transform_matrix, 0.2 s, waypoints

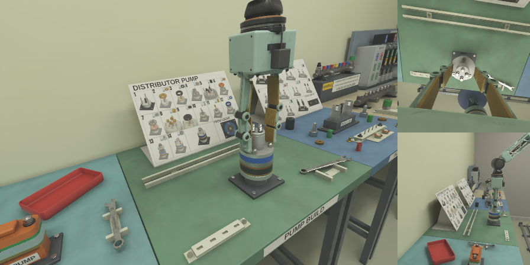R 628 -410 136, 1 0 -100, -79 -62 -1, 71. Base. Camera 695 54 344, 17 -91 -37, -99 -15 -9
matrix: 0.618 -0.786 0.007 0.628 -0.786 -0.618 0.005 -0.410 0.001 -0.009 -1.000 0.136; gripper: 0.071
base: 0.000 0.000 0.000

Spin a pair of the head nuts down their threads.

matrix: 0.621 -0.783 0.002 0.628 -0.783 -0.621 0.001 -0.393 0.001 -0.002 -1.000 0.135
